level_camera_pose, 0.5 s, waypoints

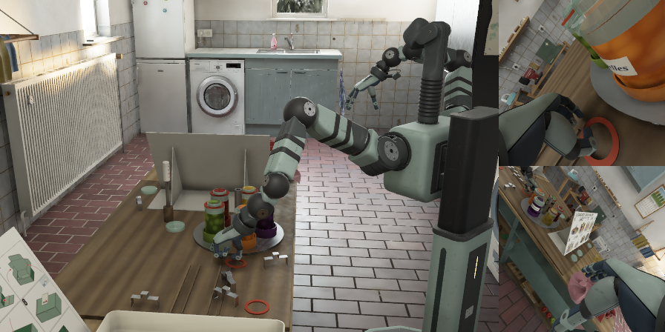R 410 387 1863, 1 100 0, -100 1 -1, 81, tips 13 -10 103, 18 89 104, 3 90 105, -11 90 102. L -62 695 1285, 0 100 0, 97 0 -23, 11, tips 14 -22 90, 14 -56 92, 5 -37 62, -8 -34 55. Base. Camera 720, 0 31 95, 100 0 0
R602597716501600500400501499081t500500500i500500500m500500500r500500500 L485674571500600500597500477011t500500500i500500500m500500500r500500500 B500500500

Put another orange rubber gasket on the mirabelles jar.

R603597716501600500400501499081 L485678571500600499597500477012r500500499
